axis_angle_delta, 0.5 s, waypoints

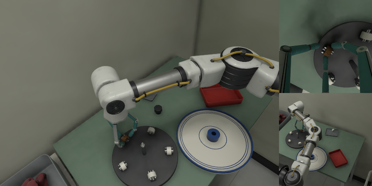R 682 130 41, 0 0 -100, -99 -14 0, 36, tips 0 -25 199, 21 12 200, -21 12 199. Base. Camera 321 304 667, 55 -44 -71, -70 -70 -11

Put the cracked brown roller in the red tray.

position: 0.0 0.0 -0.5; gripper: 1.0; thumb: 0.0 1.2 -0.3; index: -1.4 -0.8 -0.4; middle: 1.4 -0.8 -0.4
base: 0.0 0.0 0.0
